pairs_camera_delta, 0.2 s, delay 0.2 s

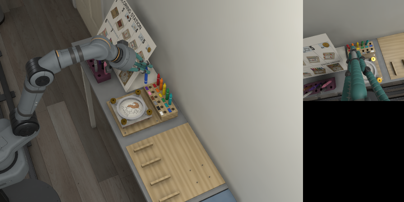R -18 -142 1605, 59 19 78, 72 31 -62, 16. Base. Camera 2295, 4 -59 -81

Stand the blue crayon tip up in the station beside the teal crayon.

position x=+73 y=+68 z=-4 rotation rx=+0.0 ry=+0.3 rz=+0.5 grip=-6
